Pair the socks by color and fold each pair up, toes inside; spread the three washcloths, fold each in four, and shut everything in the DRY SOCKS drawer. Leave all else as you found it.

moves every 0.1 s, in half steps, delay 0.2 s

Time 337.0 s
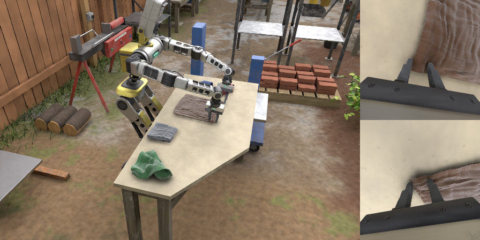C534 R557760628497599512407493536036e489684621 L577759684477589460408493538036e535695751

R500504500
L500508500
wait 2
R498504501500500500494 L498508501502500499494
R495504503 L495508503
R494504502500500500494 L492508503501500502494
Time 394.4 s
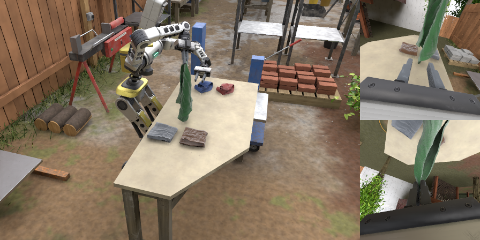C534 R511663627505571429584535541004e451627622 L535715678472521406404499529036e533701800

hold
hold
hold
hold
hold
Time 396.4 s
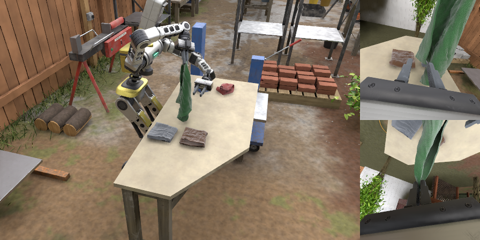C534 R511663627505571429584535541004e451627622 L529719639456521413411500545036e533708757

hold
hold
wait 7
L497500495
L493502490
L489504483
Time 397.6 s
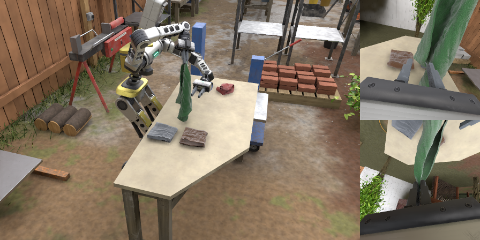C534 R511663627505571430584535541004e451626622 L527720637456521412411500545036e533708755

L487504480
L487504477
L490506478
L487508477
L487508477
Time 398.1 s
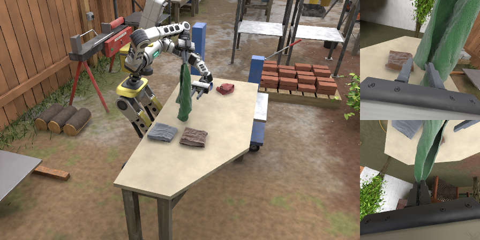C534 R511663627505571430584535541004e451626622 L525721633456521412410500545036e532708751

L487506477
L491506479
L495508484
L498510489
L498508494
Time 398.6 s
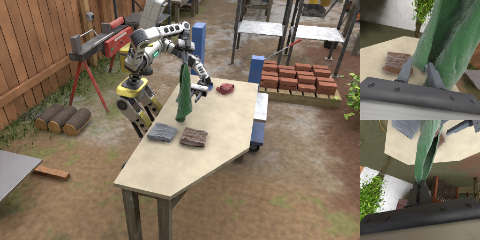C534 R511663627505571429584535541004e451626622 L522722627456521412411500545036e529709745

L501508497
hold
hold
hold
hold
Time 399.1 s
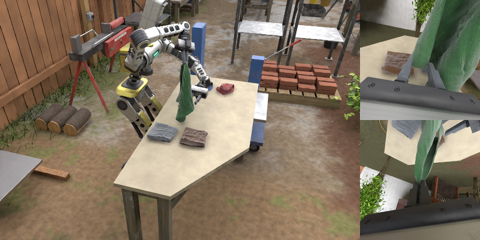C534 R511663627505571430584535541004e451626622 L522725625456521412410500545036e527710743

hold
hold
hold
hold
hold
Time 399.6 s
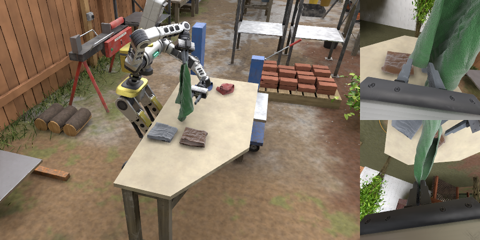C534 R511663627505571430584535541004e451626622 L522724625456521412410500545036e528710743

hold
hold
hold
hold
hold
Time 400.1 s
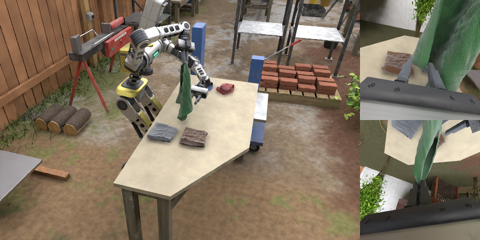C534 R511663627505571430584535541004e451626622 L522724625456521412410500545036e528710743

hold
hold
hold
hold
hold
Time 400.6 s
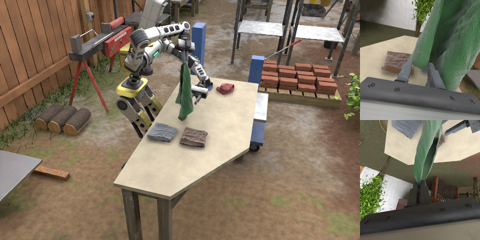C534 R511663627505571430584535541004e451626622 L522724625456521412410500545036e528710743

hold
L498500501
L498500504
L496500505
L496500505
L496500505
L494500506e507494507
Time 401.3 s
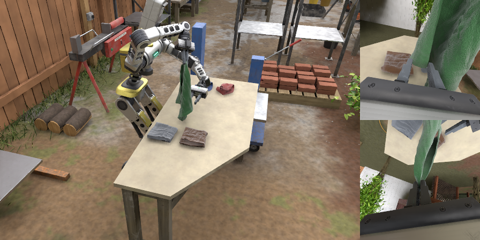C534 R511663627505571430584535541004e451626622 L521724626456521412411500545036e528711744

L496500505
L498500504
hold
L498500501
hold
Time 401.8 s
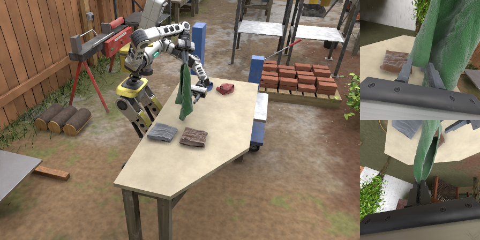C534 R511663627505571430584535541004e451627622 L520724627456521412410500545036e529710746

hold
hold
hold
hold
hold
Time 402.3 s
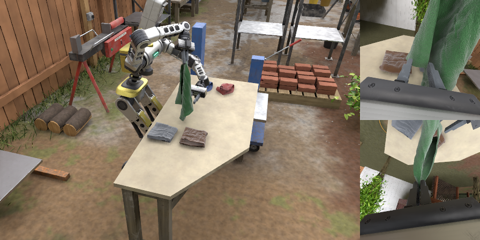C534 R511663627505571430584535541004e451627622 L520725627456521412411500545036e529710746

hold
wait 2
L501498502
L503498508
L506496513
R500500500 L507496514
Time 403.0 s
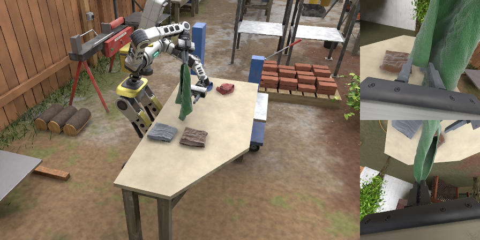C534 R511663627505571430584535541004e451627622 L520724627456521412411500545036e529710746

L505496516
L505496516
L504496514
L504496509
hold
